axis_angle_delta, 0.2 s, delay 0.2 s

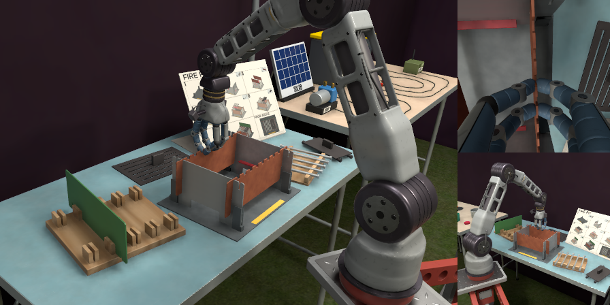R 509 -515 136, 2 -5 -100, 49 -87 6, 0, tips 18 -3 145, 18 9 146, -18 10 145, -18 -2 144. Base. Camera 972 585 681, -39 -82 -42, -91 41 6

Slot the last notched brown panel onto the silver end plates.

position: -0.1 0.0 -0.2; rotation: 0.02 0.99 0.16 0.1; thumb: 0.0 -0.2 0.0; index: 0.0 0.2 0.0; middle: 0.0 0.2 0.0; ring: 0.0 -0.2 0.0
base: 0.0 0.0 0.0
